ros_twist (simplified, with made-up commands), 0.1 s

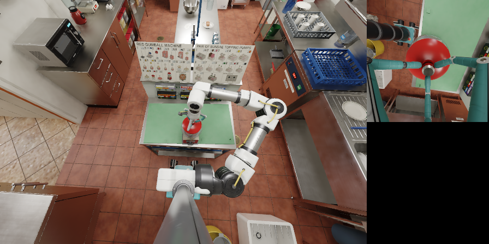R 375 -44 1227, 0 0 -100, 95 -32 0, 34, tips 0 -23 167, 20 12 167, -21 11 167. Base. Camera 35 -4 2025, 40 3 -92, 6 -100 0

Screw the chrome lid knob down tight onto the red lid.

twist: {linear: {x: -0.002, y: -0.002, z: -0.008}, angular: {x: -0.06, y: -0.03, z: 2.25}}
gripper: {position: 0.034}
thumb: {thumb_x: 0.000, thumb_y: 0.000, thumb_z: 0.000}
index: {index_x: 0.000, index_y: 0.000, index_z: 0.000}
middle: {middle_x: 0.000, middle_y: 0.000, middle_z: 0.000}
cmd_vel: {linear: {x: 0.000, y: 0.000}, angular: {z: 0.00}}
